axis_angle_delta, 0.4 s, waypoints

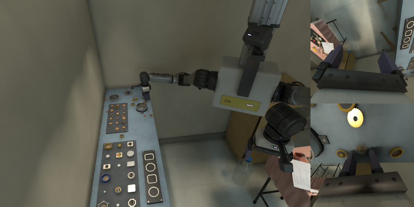R -96 -689 26, 0 1 -100, -78 -63 0, 37. L 580 61 386, 0 0 -100, 0 -100 0, 94. Camera 1078 -129 914, -74 -30 -60, -36 93 -1

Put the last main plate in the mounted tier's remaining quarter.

right position: -0.1 0.1 -1.2; rotation: -0.92 -0.37 -0.11 0.3; gripper: 2.5
left position: 0.0 0.0 0.0; rotation: 0.03 0.03 1.00 0.1
